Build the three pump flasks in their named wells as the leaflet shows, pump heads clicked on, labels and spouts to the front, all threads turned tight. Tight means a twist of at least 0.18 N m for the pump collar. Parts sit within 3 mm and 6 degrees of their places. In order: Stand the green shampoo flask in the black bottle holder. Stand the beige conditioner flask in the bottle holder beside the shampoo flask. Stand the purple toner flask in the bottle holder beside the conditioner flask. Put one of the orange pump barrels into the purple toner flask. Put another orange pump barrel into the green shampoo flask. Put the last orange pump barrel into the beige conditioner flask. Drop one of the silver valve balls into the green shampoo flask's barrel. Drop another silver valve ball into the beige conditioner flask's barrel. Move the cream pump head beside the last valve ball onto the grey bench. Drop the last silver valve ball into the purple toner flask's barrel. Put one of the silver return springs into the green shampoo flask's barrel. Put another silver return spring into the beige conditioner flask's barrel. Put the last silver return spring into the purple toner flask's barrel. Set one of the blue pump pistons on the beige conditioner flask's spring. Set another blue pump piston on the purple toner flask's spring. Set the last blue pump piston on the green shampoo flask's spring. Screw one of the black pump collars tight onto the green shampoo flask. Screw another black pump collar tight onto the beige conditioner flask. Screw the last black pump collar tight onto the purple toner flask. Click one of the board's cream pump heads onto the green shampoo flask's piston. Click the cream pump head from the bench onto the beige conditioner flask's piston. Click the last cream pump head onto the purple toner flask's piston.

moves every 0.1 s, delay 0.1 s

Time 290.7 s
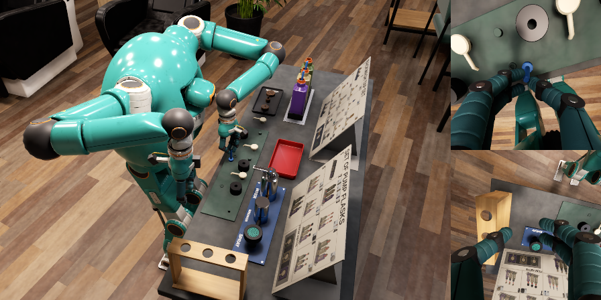C543 R477692416500600500503500600036t500473645i512526647m488526647e403641410 L507748519507600501436505423003t500512646i512490647m488493647e548680577

Lt500493498i500506498m500501499
hold
Li500506498
hold
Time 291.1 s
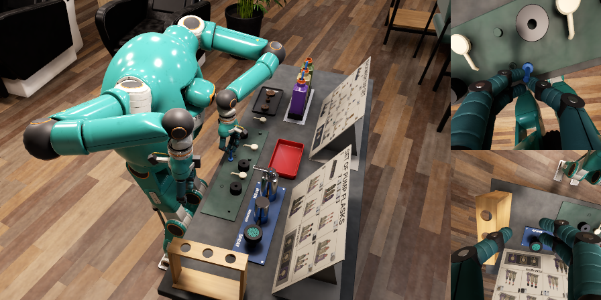C543 R477692416500600500503500600036t500473645i512526647m488526647e403641410 L507748519507600501436505423000t500509645i512491648m488494646e548680577

hold
L501490500
L502479502
L506471509
L512468517
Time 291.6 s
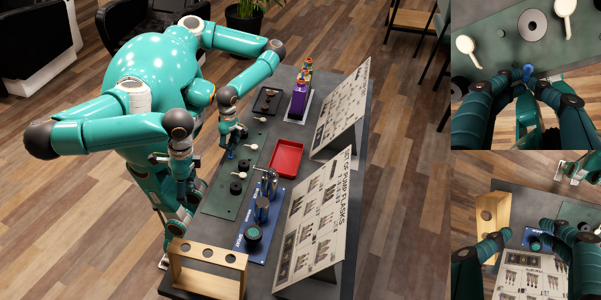C543 R477692416500600500503500600036t500473645i512526647m488526647e403641410 L508742520507600501436505423000t500509645i512491648m488494646e549674580

L519470526
L524473534
L526478538
L527482540
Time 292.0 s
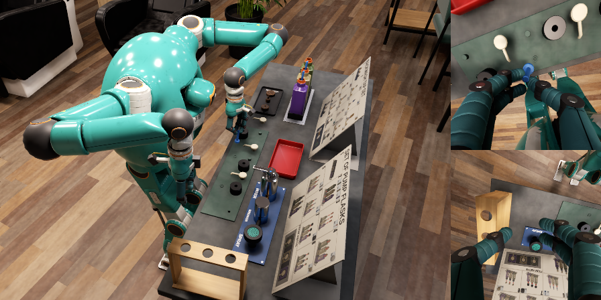C543 R477692416500600500503500600036t500473645i512526647m488526647e403641410 L517729532507600500436505423000t500509645i512490648m488494646e550665600

L528484540
L528484540
L528485540
L528486541e476483551
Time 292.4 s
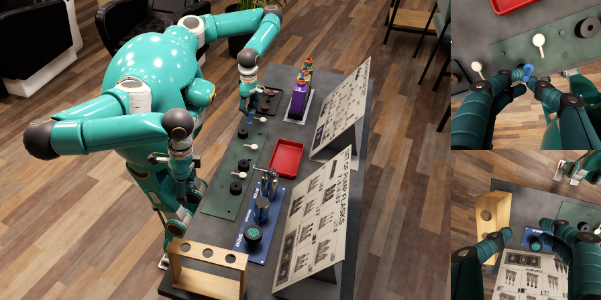C543 R477692416500600500503500600036t500473645i512526647m488526647e403641410 L529722550507600500436505423000t500509645i512490648m488494646e544659625

L529486541e473482548
L529485540
L528485540
L529485541
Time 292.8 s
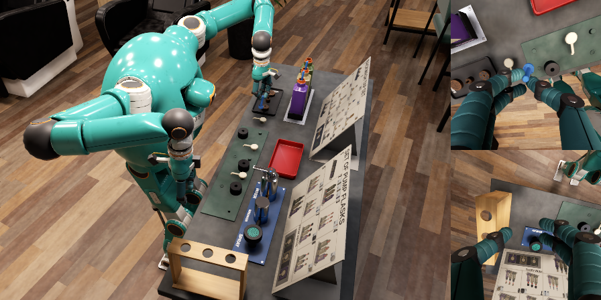C543 R477692416500600500503500600036t500473645i512526647m488526647e403641410 L541716569507600501436505423000t500509645i512490648m488494646e531652645

L529486541
L528485540
L528485541
L529486541
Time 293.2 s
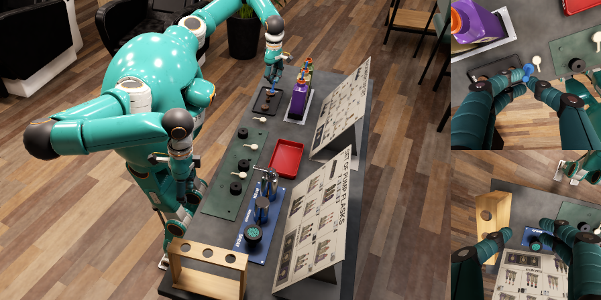C543 R477692416500600500503500600036t500473645i512526647m488526647e403641410 L554709587506600501436505423000t500509645i512490648m488494646e518648656

L529486541
L528485541
L528485540t500496499i500507497
L528486540
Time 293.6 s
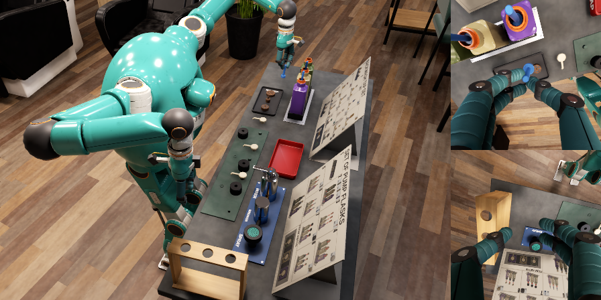C543 R477692416500600500503500600036t500473645i512526647m488526647e403641410 L565703603506600501436505423000t500509645i512490648m488494646e512646659

L529486541
L530486540
L531487538501500499500e506498497
L531489535
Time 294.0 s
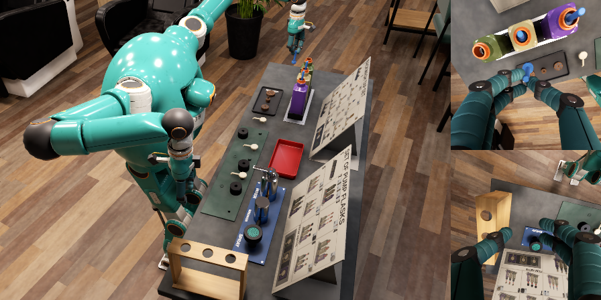C543 R477692416500600500503500600036t500473645i512526647m488526647e403641410 L579696623506600500436504423000t500509646i512491648m488494646e511645659

L530493527
L527499518
L520504510
L511508504
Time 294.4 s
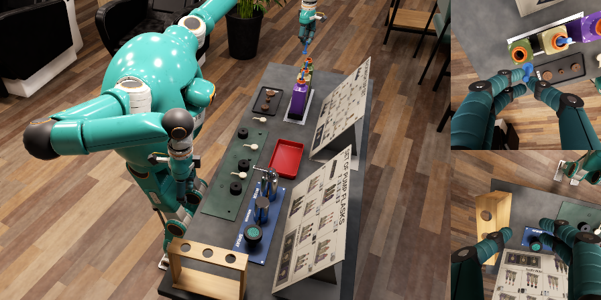C543 R477692416500600500503500600036t500473645i512526647m488526647e403641410 L590694634506600501436504423000t500509646i512491648m488494646e516647656

L504507501
L501503501
hold
hold
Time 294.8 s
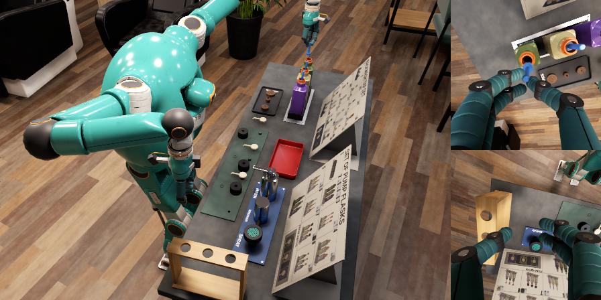C543 R477692416500600500503500600036t500473645i512526647m488526647e403641410 L593696635507600501436505423000t500509646i512491648m488494646e518648655

L502504499500500498500
L503509498500500497500
L503510498
L502508499
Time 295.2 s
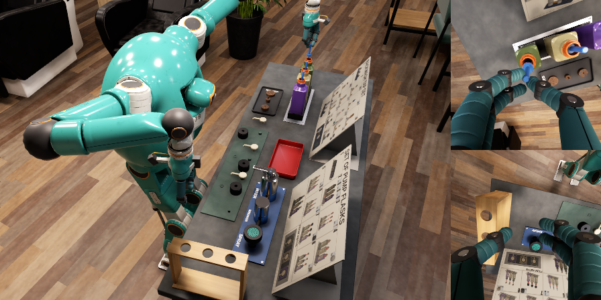C543 R477692416500600500503500600036t500473645i512526647m488526647e403641410 L594699634509600501436507423000t500509646i512491648m488494646e518649656

L501505499
hold
L500501500
hold
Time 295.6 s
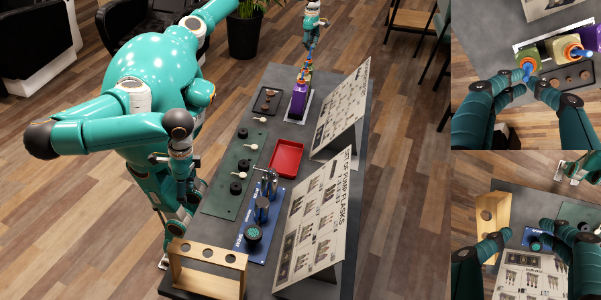C543 R477692416500600500503500600036t500473645i512526647m488526647e403641410 L595700634509600501436507423000t500509646i512491648m488494646e518649656

hold
L500502500
L500504500
L500505500
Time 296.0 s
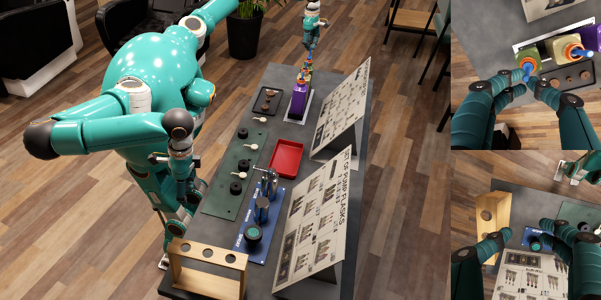C543 R477692416500600500503500600036t500473645i512526647m488526647e403641410 L595701634509600501436507423000t500509646i512491648m488494646e518649656

L500505500
L500505500
L500505500
L500505500
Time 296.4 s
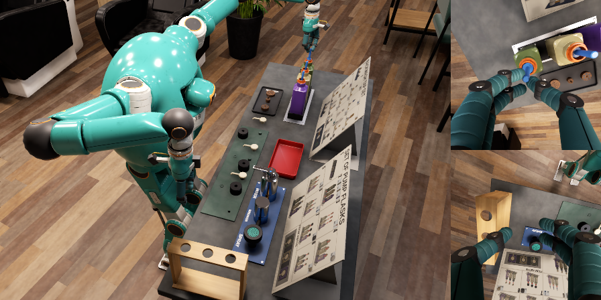C543 R477692416500600500503500600036t500473645i512526647m488526647e403641410 L595703634509600501436507423000t500509646i512491648m488494646e518650656

L500505500
L500506500
L500505500
L500503500
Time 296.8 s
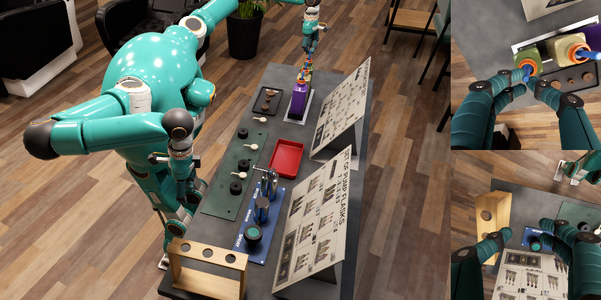C543 R477692416500600500503500600036t500473645i512526647m488526647e403641410 L595706634509600501436507423000t500509646i512491648m488494646e518650656

hold
hold
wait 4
Lt500498499i500504498
Lt500499500i500501500
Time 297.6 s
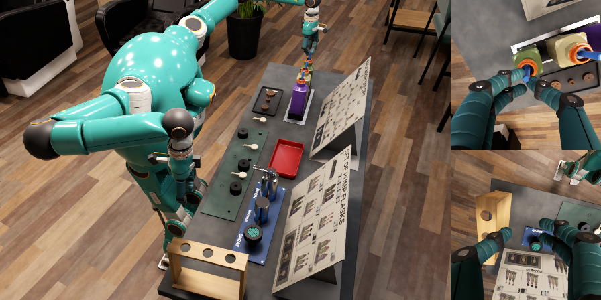C543 R477692416500600500503500600036t500473645i512526647m488526647e403641410 L595706634509600501436507423000t500509646i512491647m488494646e518650656

Lt500501500i500499500m500499500
Lt500503500i500498500m500497500
Lt500504500i500496500m500495500
Lt500507499i500494499m500493500
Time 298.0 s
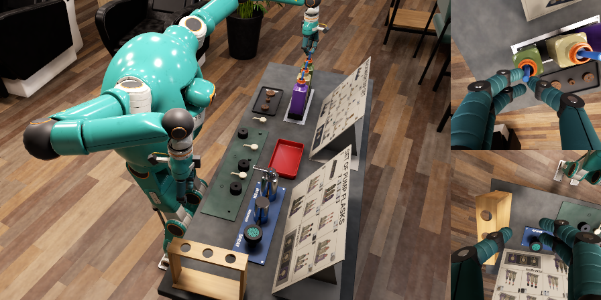C543 R477692416500600500503500600036t500473645i512526647m488526647e403641410 L595706634509600501436507423003t500511646i512489648m488492646e518650656

Lt500507499i500494499m500492500
L500499500t500505500m500494501
Lt500502500i500498500m500496501
hold
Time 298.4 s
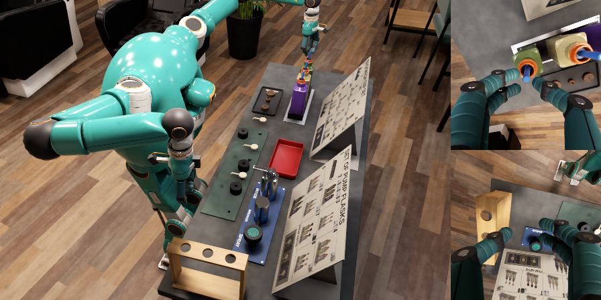C543 R477692416500600500503500600036t500473645i512526647m488526647e403641410 L595706634509600501436507423016t500518645i512483647m488485646e518650656

hold
hold
L500490500t500507500i500494500m500493500
L499481498t500515500i500485500m500484500
L494480494t500517500i500483500m500483500
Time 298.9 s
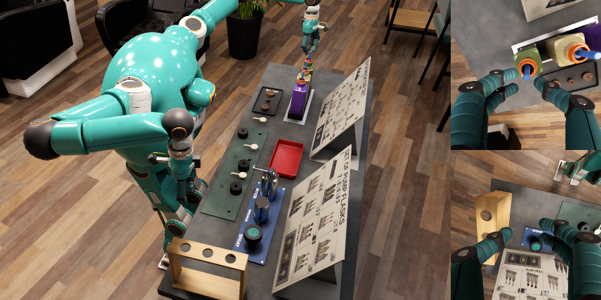C543 R477692416500600500503500600036t500473645i512526647m488526647e403641410 L595703634509600501436507423024t500522646i512480647m488480646e518650656

L489484488500499500500
L483492481500496500500
L476502474500492501500
L471511469500488501500
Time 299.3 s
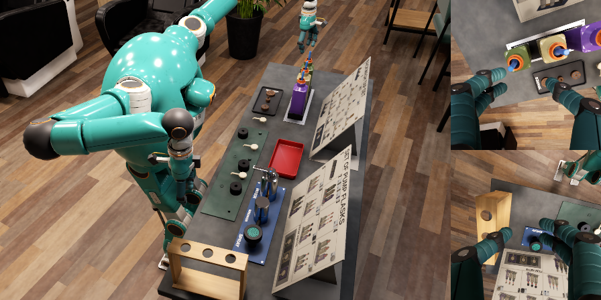C543 R477692416500600500503500600036t500473645i512526647m488526647e403641410 L589698627510600502440507421053t500536646i512465647m488466647e516648657

L469516466500487501500
L469520465500487502500
L469522466499486502500
L468523466499486501500
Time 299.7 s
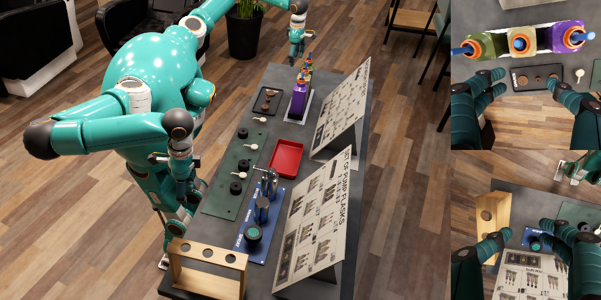C543 R477692416500600500503500600036t500473645i512526647m488526647e403641410 L573707611507600504459507409054t500536646i512465647m488466646e514648658

L468523466499486501500e506501496
L469523466499486502500
L469522465499486502500
L469522466499486501500
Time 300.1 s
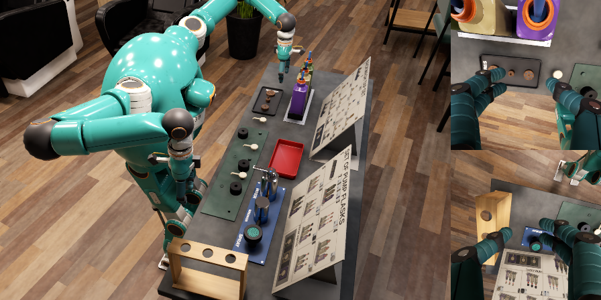C543 R477692416500600500503500600036t500473645i512526647m488526647e403641410 L559717595505600504479505402054t500536646i512465647m488466646e518650656

L469523466500487501500
L468523466500487502500
L468523466499486501500
L469523466499486501500
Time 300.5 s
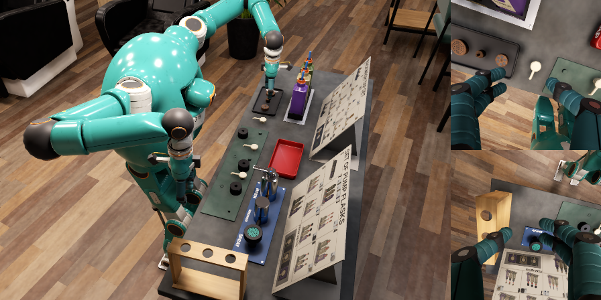C543 R477692416500600500503500600036t500473645i512526647m488526647e403641410 L546727580503600505499505400054t500536646i512465647m488466646e528656649

L469522466499486501500e524517473
L469522466499486501500
L469522467499486501500
L470522469499487501500
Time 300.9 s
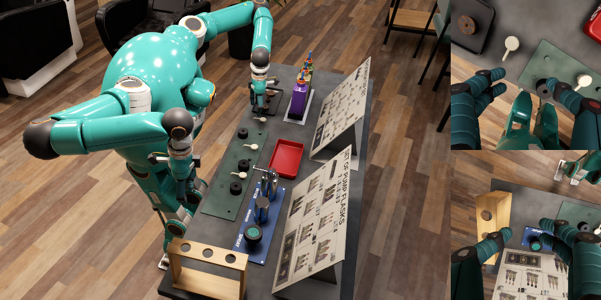C543 R477692416500600500503500600036t500473645i512526647m488526647e403641410 L532737565501600504520504402054t500536646i512465647m488466646e539666635

L474519472499488501500
L479514478499491501500
L486510485500494500500
L493505492500497500500
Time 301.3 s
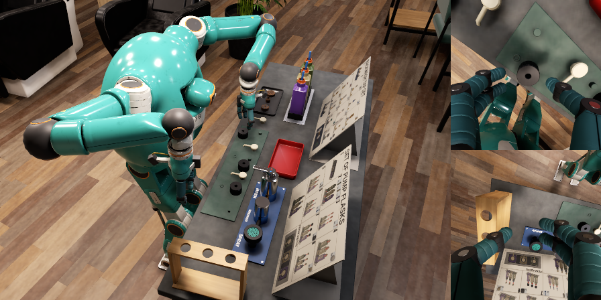C543 R477692416500600500503500600036t500473645i512526647m488526647e403641410 L523744555499600503533503405054t500536646i512465647m488466646e544674626

L498502498
hold
hold
L499507500
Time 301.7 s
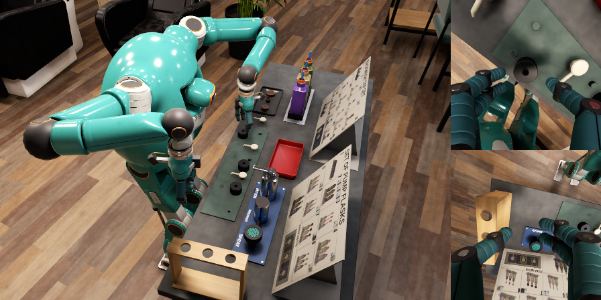C543 R477692416500600500503500600036t500473645i512526647m488526647e403641410 L522745554499600503534503406054t500536646i512465647m488466646e544676623

L499515500
L499521500
L500523500e499512499
L500520500e500509499
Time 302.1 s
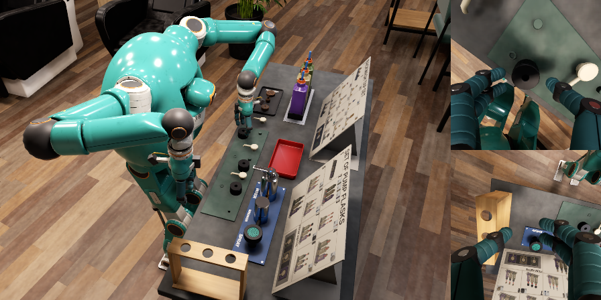C543 R477692416500600500503500600036t500473645i512526647m488526647e403641410 L522752554499600503534503406054t500536646i512465647m488465646e544680623

L500514501
L500507500
hold
hold
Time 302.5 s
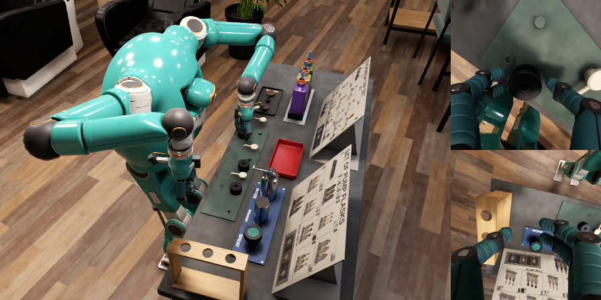C543 R477692416500600500503500600036t500473645i512526647m488526647e403641410 L522757554499600503534503406054t500536646i512465647m488465646e544683622

hold
Lt500495500i500505500m500505500
hold
Lt500495500i500506500m500505500
Lt500495500i500506500m500505500
Lt500495500i500506500m500505500
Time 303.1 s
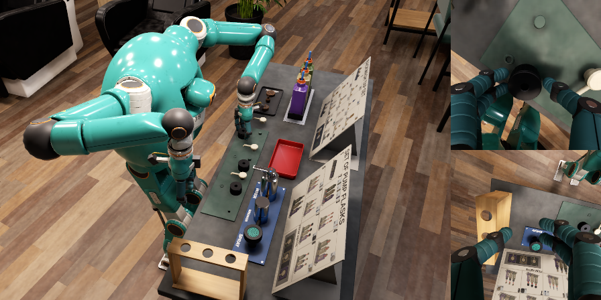C543 R477692416500600500503500600036t500473645i512526647m488526647e403641410 L522757554499600503534503406043t500531646i512471647m488471647e544683622

Lt500495500i500506500m500505500
Lt500495500i500506500m500505500
Lt500496499i500503499m500502499
Lt500489497i500508497m500508498
Lt500482493i500513495m500513496
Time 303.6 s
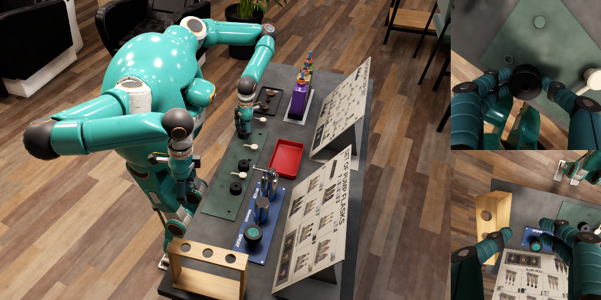C543 R477692416500600500503500600036t500473645i512526647m488526647e403641410 L522757554499600503534503406036t500528646i512475647m488474647e544683622

Lt500480493i500515495m500515496
Lt500480493i500516495m500516495
hold
hold
L501490502
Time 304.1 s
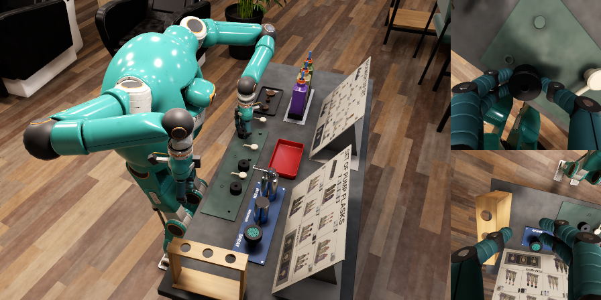C543 R477692416500600500503500600036t500473645i512526647m488526647e403641410 L522757554499600503534503406034t500526645i512476646m488474646e544683622

L504479504500498500500
L512472512500487500500
L519470520500474500500
L526471527500466500500
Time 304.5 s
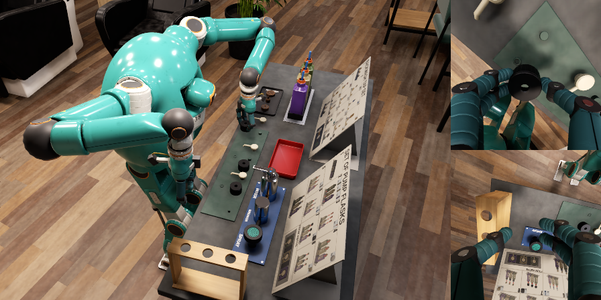C543 R477692416500600500503500600036t500473645i512526647m488526647e403641410 L527745559499600503552503415034t500526645i512476646m488474646e542674630

L530473531500462500500
L531474532500461500500e477471535
L531474532500461500500e476472530
L531473532501461500500e477476525
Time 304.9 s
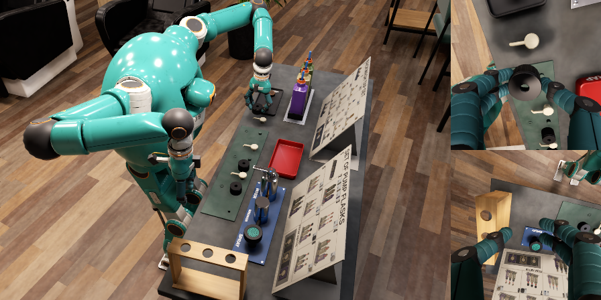C543 R477692416500600500503500600036t500473645i512526647m488526647e403641410 L540733573498600501591502459034t500526645i512476646m488474646e531662646

L531474532501461500500e478479521
L531474532500461500500
L531474532500461500500
L531474532501461500500
